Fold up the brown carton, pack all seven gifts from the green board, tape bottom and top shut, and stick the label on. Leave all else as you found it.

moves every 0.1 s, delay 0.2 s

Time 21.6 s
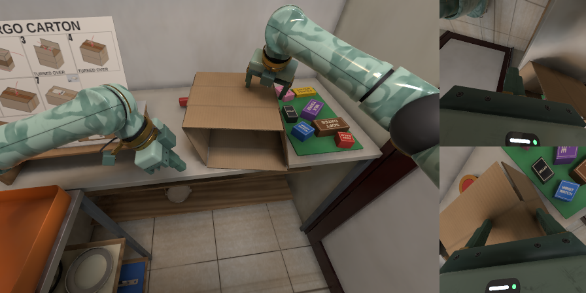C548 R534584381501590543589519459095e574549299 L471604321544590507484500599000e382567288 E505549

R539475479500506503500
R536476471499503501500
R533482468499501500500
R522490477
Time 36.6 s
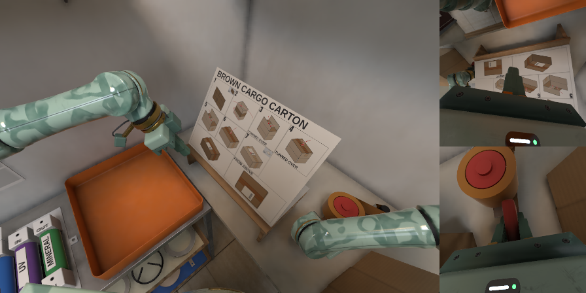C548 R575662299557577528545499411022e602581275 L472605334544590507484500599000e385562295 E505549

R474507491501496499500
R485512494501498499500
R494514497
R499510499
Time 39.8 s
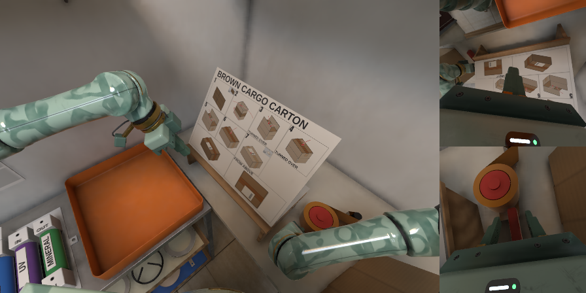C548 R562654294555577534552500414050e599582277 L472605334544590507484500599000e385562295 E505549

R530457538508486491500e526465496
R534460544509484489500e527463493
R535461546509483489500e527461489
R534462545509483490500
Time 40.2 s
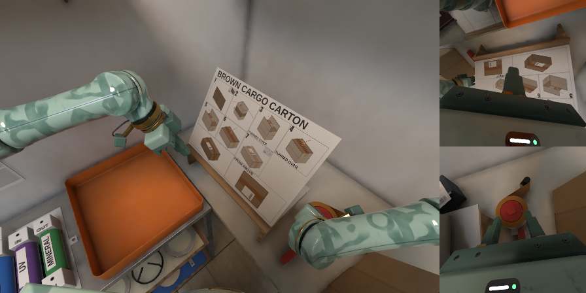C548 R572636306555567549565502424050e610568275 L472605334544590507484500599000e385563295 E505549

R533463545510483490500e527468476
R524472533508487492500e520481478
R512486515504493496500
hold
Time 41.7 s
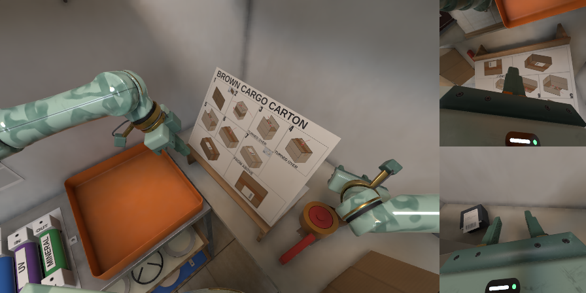C548 R588619327548550572584500445050e621554264 L472605334544590507484500599000e385562295 E505549

B478506455
B474508446
B471509438
B468510431
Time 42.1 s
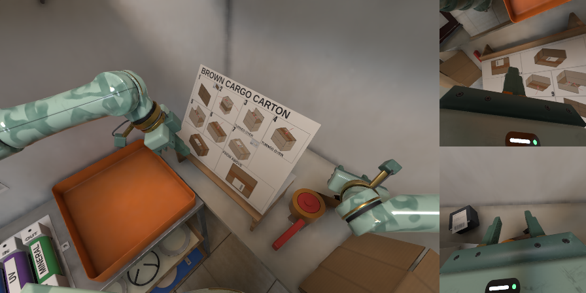C548 R588619327548550572584500445050e621555262 L472605334544590507484500599000e386562296 E505549

B465511425
B463512422
B462513419
R499499499 B461513417
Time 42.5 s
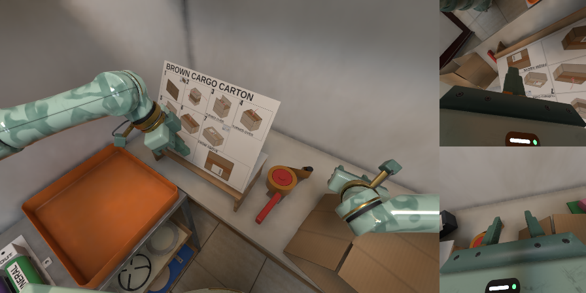C548 R588619327548550572584500445050e620555266 L472605334544590507484500599000e385562295 E505549

B462513418
B461513418
B463512421
B464511424
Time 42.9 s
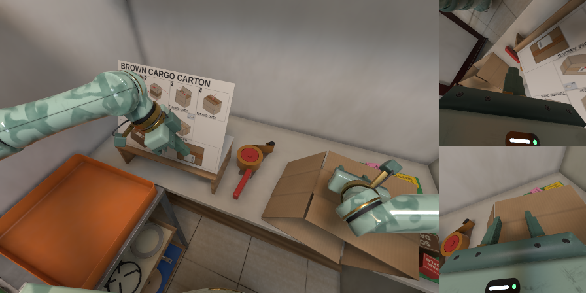C548 R588619327548550573584500445050e621555266 L472605334544590507484500599000e385562295 E505549

B467511429
B470509437
B474508445
B478507453
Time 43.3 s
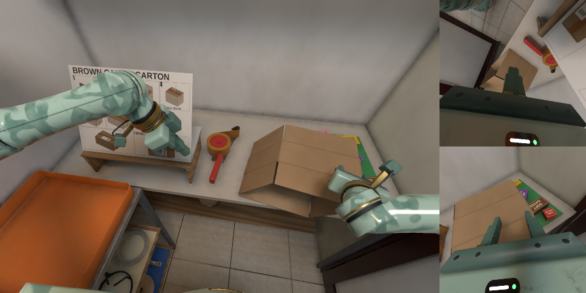C548 R588619327547550573584500445050e621555262 L472605334544590507484500599000e386562297 E505549

B482505462
B486503471
B491502482
hold
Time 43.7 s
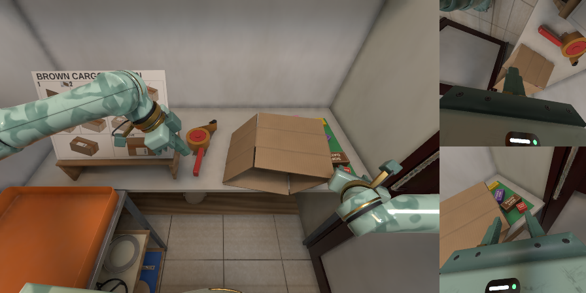C548 R588618327548550573584500445050e621555265 L472605334544590507484500599000e386562296 E505549

hold
hold
hold
hold
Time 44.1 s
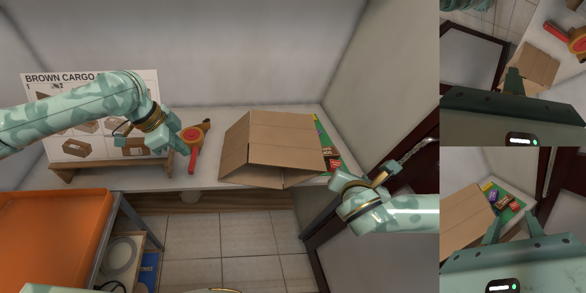C548 R588618327548550573584500445050e621555266 L472605334544590507484500599000e385562296 E505549

R498504495504499501500 L505506501512509503511
R495509491508498503500 L510514505524517506523
R495511488510498503500e501518491 L514517506530521508500
R495511488511498503500 L514515506530521508511
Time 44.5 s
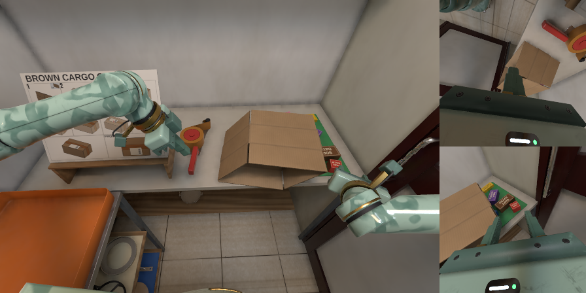C548 R587620326546548575584503446050e621557265 L473607334542590513493489599018e386565295 E505549

R494511488511498503500 L514514506531521508500
R494511490510497503500 L514515506531521508511
R494510493510497503500 L514514505530521509500
R495510495510497503500 L515514505529520511505
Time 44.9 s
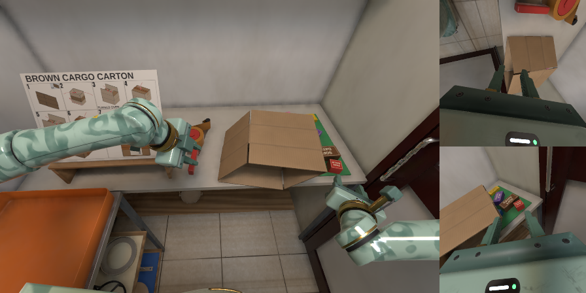C548 R585625321543538582585515449050e620564263 L479613337540583538525450583045e389573294 E505549

R495511497509498503500 L514514505529518513500
R495510498509498503500 L514515505529516515500
R494510498509497503500 L513515505529515518500
R494510498509497503500 L513514504528513520500
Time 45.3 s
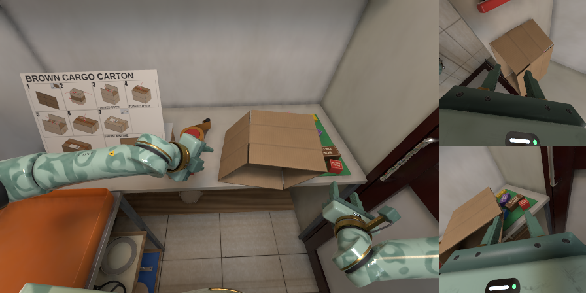C548 R583629319538528588586525455050e618571262 L485620339541570559554430545050e393581292 E505549

R494510503509497503500 L513513504528511521500
R495509508509497504500 L513513504528510522500
R494509511508497504500 L513513505528509523500
R494509512508497503500 L513513504528508523500
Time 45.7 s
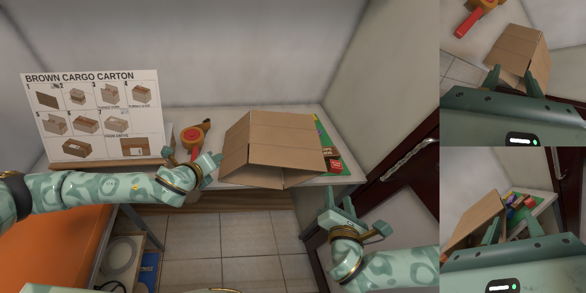C548 R581634320534517593586534462050e615576263 L491626341536553577579439505050e401588292 E505549

R494509512508496503500 L514514504527507523500e527511504
R495508511508496503500 L515515503526506524500
R495509512508497503500 L516516504525503526500
R494509514508497503500 L517518503525501527500
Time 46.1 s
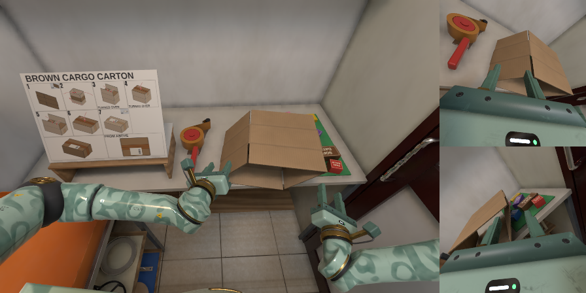C548 R579637325528507596586542471050e611581265 L497631343532531590593473476050e412593294 E505549

R494509515507497503500 L517518503524499528500
R495507514507497503500 L516518502522497526500
R496504508504498502500 L510511501514497517500
R498502502501499501500
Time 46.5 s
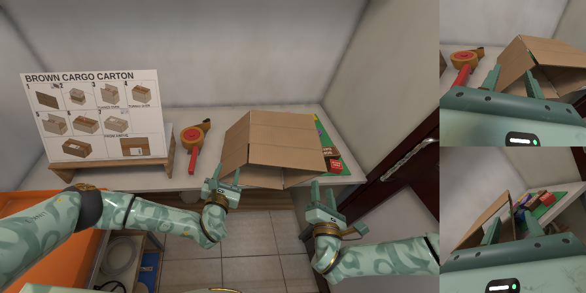C548 R576641331524497597585549480050e605586267 L504639345525508597594521474050e430600291 E505549

L499500500
hold
R500500501 L501501500501500501500
R499503507503498501500 L508509501509499511500
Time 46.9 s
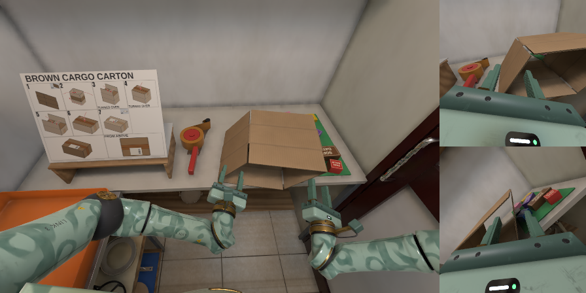C548 R576642333523495597585550483050e604587267 L506641345523502597592532478050e433601290 E505549

R496506511506497502500 L514515502516497519500
R497505508505498502500 L511511501512498515500
R499502503 L504503500505499506500
hold
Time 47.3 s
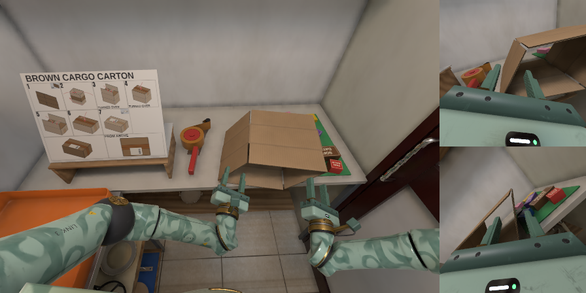C548 R575644336521490597584553488050e601589268 L509645346521491597585550486050e443604285 E505549

hold
L500500500499500500500
hold
hold
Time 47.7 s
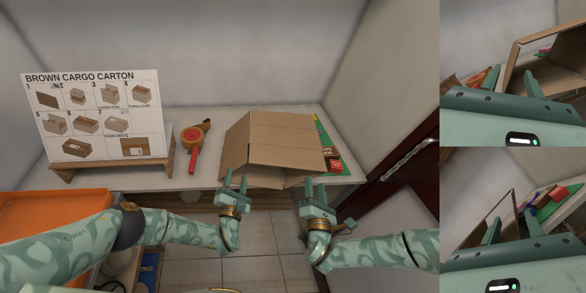C548 R575644336521489597584553488050e601590268 L510645346521490597584552488050e444604285 E505549

R500499500
hold
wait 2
R499503510500500504500 L499500510501501504500
R499505521501501507500 L499500521502501508500
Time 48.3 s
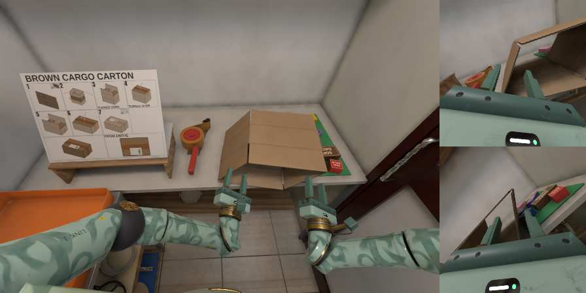C548 R575644336521489597584553488050e601589268 L510645346521490597584552487050e444604285 E505549

R500503526e487500513 L501499526e510489511
R502500525 L503498525
R503497524 L504497524
R503496522 L503496522
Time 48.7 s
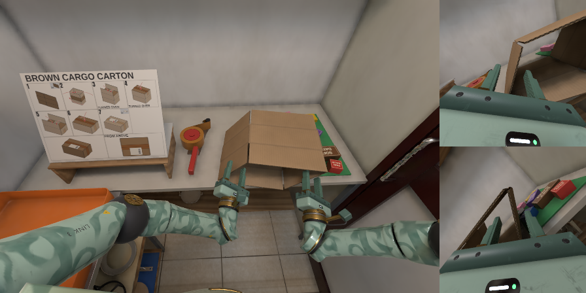C548 R575645346522490597580558488050e596590273 L510645355522490597580559488050e447600289 E505549

R502497515 L502497514
hold
L500500500500500501500
R500499498500500500460 L499500499500500501460
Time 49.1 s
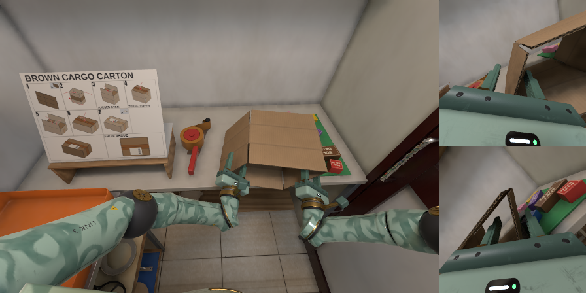C548 R576644352522490597580558488050e594589275 L511644362522490597580558488050e451598289 E505549

R500499499500500500460 L500500499500500500460
R500500500500500500460 L500499500500500500460
R500500500500500500488 L500499500500500500482
hold
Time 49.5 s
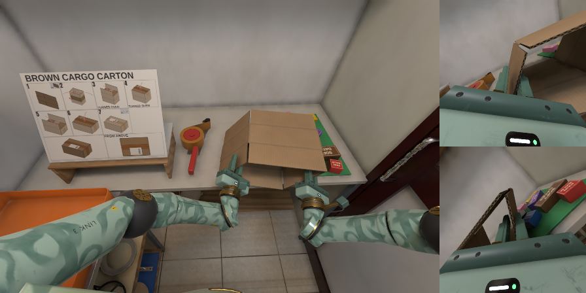C548 R576644352522490597580558488003e594588275 L511644362522490597580559488008e451598290 E505549

L500500499
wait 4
R498499500 L500500499
hold
hold
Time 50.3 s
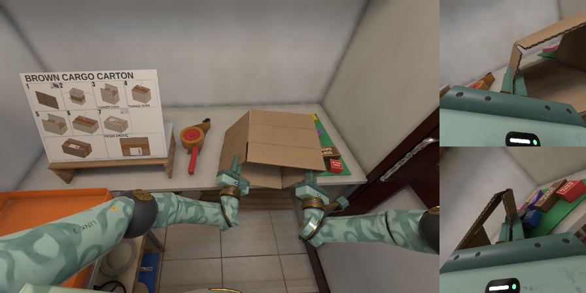C548 R576644352522490597580558487003e594589275 L511644362522490597580559488003e451598290 E505549

hold
R486484500498499499500 L487486500497500498500
R473468501495498497500 L474470500494500496500
R469455503492497494500e515464515 L469456501491499493500
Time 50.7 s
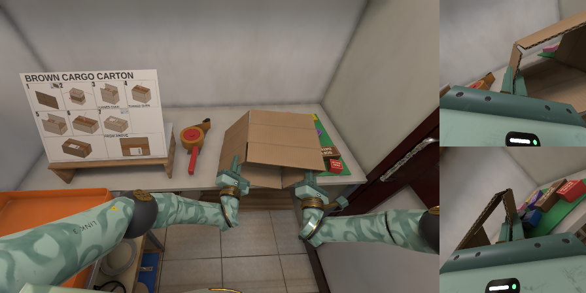C548 R574643352522492597580558486003e595587276 L509642361521491597580558488003e446598291 E505549

R473451503490496491500e517457515 L473451500489497490500
R478449503488496490500e516454513 L478448499488497489500
R479450503487495489500e515458508 L479448498487496489500
R476452505485494487500e513459506 L475450498485495487500
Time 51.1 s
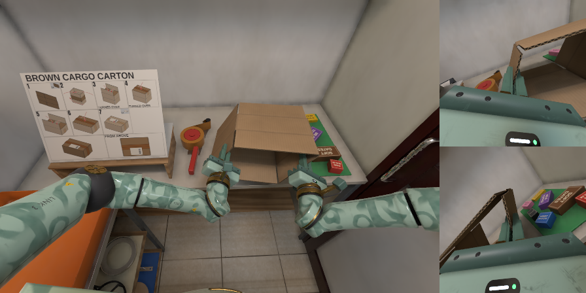C548 R563624353518505598587546482003e602571281 L498624361517506598587546482003e424588300 E505549

R472455505483492486500e507455509 L471454497483493485500
R469459505481490485500 L469458497481491484500e468483500
R468463504479488484500 L467462496479489483500e472484498
R467468504477487485500 L466466496477488484500
